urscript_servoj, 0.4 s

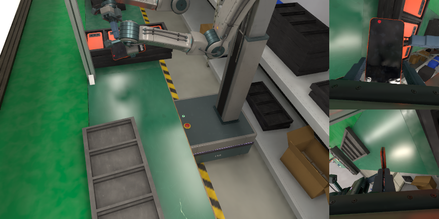R joints 20 -8 87 41 -105 40, 566 -26 953, -8 73 -68, -46 -63 -62, 2. L joints 12 -8 97 38 -107 -163, 513 46 939, -5 -69 -72, 8 -72 69, 78. Torso joints 887. Camera 585 988 1553, -16 -65 -74, -97 23 1
servoj([0.3508, -0.1401, 1.5126, 0.7150, -1.8384, 0.7024]) # right
rq_move(250) # right
servoj([0.2070, -0.1310, 1.6930, 0.6694, -1.8658, -2.8418]) # left
rq_move(75) # left
set_torso([0.887])

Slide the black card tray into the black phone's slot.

servoj([0.3471, -0.1519, 1.5023, 0.7017, -1.8274, 0.6931]) # right
rq_move(255) # right
servoj([0.2065, -0.1303, 1.6940, 0.6720, -1.8657, -2.8414]) # left
rq_move(98) # left
